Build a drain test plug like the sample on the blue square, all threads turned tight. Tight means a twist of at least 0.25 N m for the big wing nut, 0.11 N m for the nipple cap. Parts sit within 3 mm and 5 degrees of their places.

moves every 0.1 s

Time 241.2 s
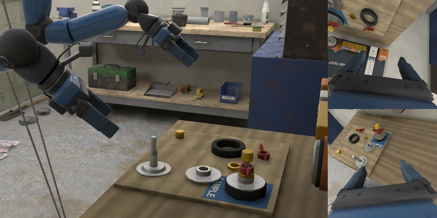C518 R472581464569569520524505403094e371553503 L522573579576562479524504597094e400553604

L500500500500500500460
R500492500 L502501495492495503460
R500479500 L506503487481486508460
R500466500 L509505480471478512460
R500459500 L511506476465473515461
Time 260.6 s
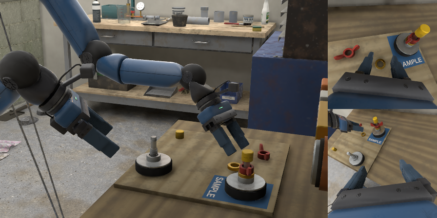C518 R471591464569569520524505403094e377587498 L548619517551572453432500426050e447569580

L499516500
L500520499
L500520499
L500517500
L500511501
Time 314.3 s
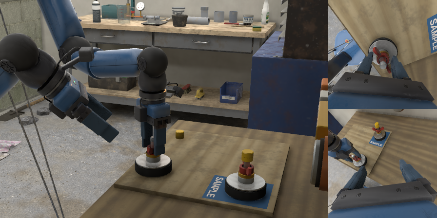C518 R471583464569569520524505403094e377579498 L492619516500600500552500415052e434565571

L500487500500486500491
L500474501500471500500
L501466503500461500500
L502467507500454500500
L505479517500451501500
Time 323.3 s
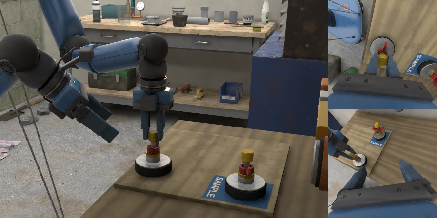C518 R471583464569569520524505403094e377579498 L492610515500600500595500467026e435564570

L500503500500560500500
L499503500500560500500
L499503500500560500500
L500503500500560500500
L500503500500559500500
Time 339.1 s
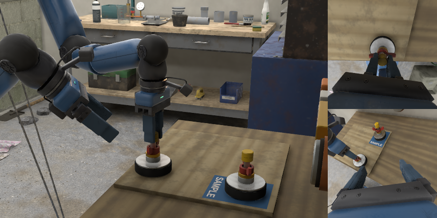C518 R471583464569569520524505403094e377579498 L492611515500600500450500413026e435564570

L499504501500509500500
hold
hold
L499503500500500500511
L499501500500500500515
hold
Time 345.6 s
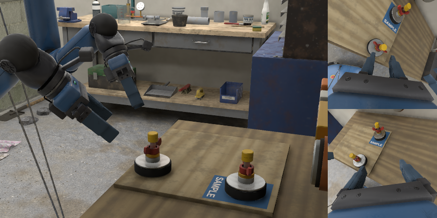C518 R471583464569569520524505403094e377579498 L482591524541582460494458409041e407578598

hold
hold
hold
hold
hold
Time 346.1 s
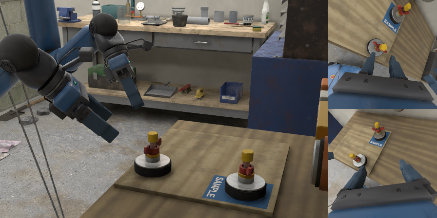C518 R471583464569569520524505403094e377579498 L482591524541582460494458409041e407578598

done
